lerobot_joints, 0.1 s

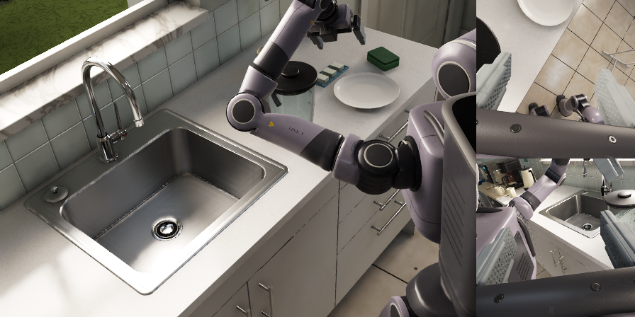R joints 62 29 -12 124 -63 70 -4, 291 -71 386, -13 99 -7, 99 13 -2, 94. L joints 108 59 -56 105 -73 99 36, 414 253 343, 44 -38 -81, -37 -90 22, 94. Torso joints 375. Camera -871 529 1085, 76 0 -64, -7 -99 -8
{"right_j1.pos": 61.7, "right_j2.pos": 28.9, "right_j3.pos": -12.1, "right_j4.pos": 123.8, "right_j5.pos": -62.8, "right_j6.pos": 69.6, "right_j7.pos": -4.3, "right_grip.pos": 100, "left_j1.pos": 108.2, "left_j2.pos": 59.4, "left_j3.pos": -56.2, "left_j4.pos": 104.7, "left_j5.pos": -72.8, "left_j6.pos": 98.9, "left_j7.pos": 35.9, "left_grip.pos": 100, "t1.pos": 374.9}

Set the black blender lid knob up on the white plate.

{"right_j1.pos": 61.7, "right_j2.pos": 28.9, "right_j3.pos": -12.1, "right_j4.pos": 123.8, "right_j5.pos": -62.8, "right_j6.pos": 69.6, "right_j7.pos": -4.3, "right_grip.pos": 100, "left_j1.pos": 115.4, "left_j2.pos": 59.5, "left_j3.pos": -66.8, "left_j4.pos": 102.4, "left_j5.pos": -75.2, "left_j6.pos": 99.7, "left_j7.pos": 39.2, "left_grip.pos": 100, "t1.pos": 374.6}
